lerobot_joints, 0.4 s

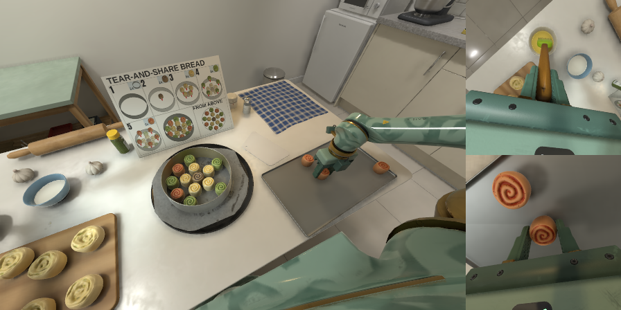R joints 64 90 -87 114 -124 71 19, 340 -460 26, 1 1 -100, -18 -98 -1, 42. L joints 120 75 -96 83 119 -112 -96, 513 556 300, 23 16 -96, 64 -77 2, 19. Torso joints 279. Base. Head -23 51. Camera 160 -30 548, 57 -25 -78, -40 -92 0
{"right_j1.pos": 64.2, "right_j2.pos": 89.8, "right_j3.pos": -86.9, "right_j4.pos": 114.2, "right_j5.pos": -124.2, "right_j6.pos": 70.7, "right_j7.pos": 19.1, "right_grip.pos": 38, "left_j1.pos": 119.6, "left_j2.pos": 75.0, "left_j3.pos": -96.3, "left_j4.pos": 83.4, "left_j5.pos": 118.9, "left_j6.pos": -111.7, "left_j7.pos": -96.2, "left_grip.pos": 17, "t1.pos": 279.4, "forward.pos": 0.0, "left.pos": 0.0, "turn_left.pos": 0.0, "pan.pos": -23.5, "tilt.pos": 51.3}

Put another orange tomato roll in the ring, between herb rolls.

{"right_j1.pos": 64.9, "right_j2.pos": 91.0, "right_j3.pos": -85.9, "right_j4.pos": 115.6, "right_j5.pos": -124.0, "right_j6.pos": 72.6, "right_j7.pos": 18.2, "right_grip.pos": 36, "left_j1.pos": 119.6, "left_j2.pos": 75.1, "left_j3.pos": -96.2, "left_j4.pos": 83.5, "left_j5.pos": 118.9, "left_j6.pos": -111.7, "left_j7.pos": -96.2, "left_grip.pos": 9, "t1.pos": 279.4, "forward.pos": 0.2, "left.pos": 0.1, "turn_left.pos": 0.0, "pan.pos": -23.5, "tilt.pos": 51.3}
